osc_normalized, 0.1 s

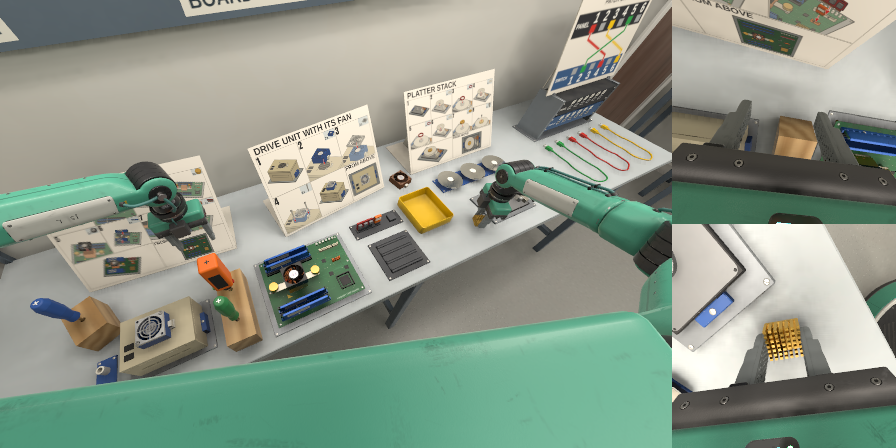R 592 -567 873, 0 0 -100, -98 18 0, 35. L 541 311 998, 0 1 -100, 31 -95 -1, 70. Base. Camera 129 -10 1582, 58 -7 -81, -13 -99 0

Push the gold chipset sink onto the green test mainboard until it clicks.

[-0.043, 0.117, 0.068, 0.001, 0.006, 0.134, 0.98, 0.000, 0.000, 0.000, 0.000, 0.000, 0.000, -0.27, 0.000, 0.000, 0.000]
